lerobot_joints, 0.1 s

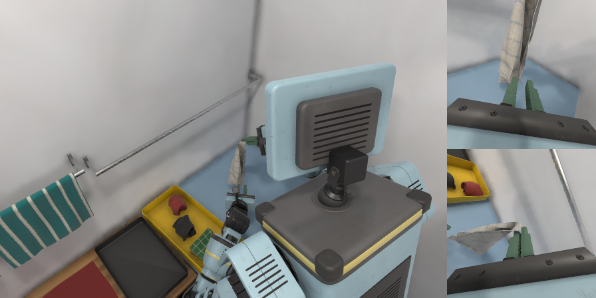R joints 59 12 -25 126 28 -87 123, 535 -65 335, 75 50 -43, 53 -5 85, 2. L joints 35 24 -49 126 0 -46 29, 451 -7 161, 74 -61 -28, -63 -77 1, 17. Torso joints 456. Base. Camera -122 456 1099, 60 -39 -70, -52 -85 2
{"right_j1.pos": 58.9, "right_j2.pos": 12.0, "right_j3.pos": -24.5, "right_j4.pos": 126.4, "right_j5.pos": 27.7, "right_j6.pos": -87.3, "right_j7.pos": 123.2, "right_grip.pos": 2, "left_j1.pos": 35.2, "left_j2.pos": 24.4, "left_j3.pos": -49.3, "left_j4.pos": 126.5, "left_j5.pos": -0.4, "left_j6.pos": -45.8, "left_j7.pos": 29.0, "left_grip.pos": 16, "t1.pos": 455.6, "forward.pos": 0.0, "left.pos": 0.0, "turn_left.pos": 0.0}

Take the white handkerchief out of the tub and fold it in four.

{"right_j1.pos": 58.9, "right_j2.pos": 12.1, "right_j3.pos": -24.5, "right_j4.pos": 126.4, "right_j5.pos": 27.7, "right_j6.pos": -87.3, "right_j7.pos": 123.1, "right_grip.pos": 3, "left_j1.pos": 36.2, "left_j2.pos": 23.2, "left_j3.pos": -49.6, "left_j4.pos": 124.3, "left_j5.pos": -0.3, "left_j6.pos": -45.2, "left_j7.pos": 28.7, "left_grip.pos": 16, "t1.pos": 455.6, "forward.pos": 0.1, "left.pos": 0.1, "turn_left.pos": 0.0}
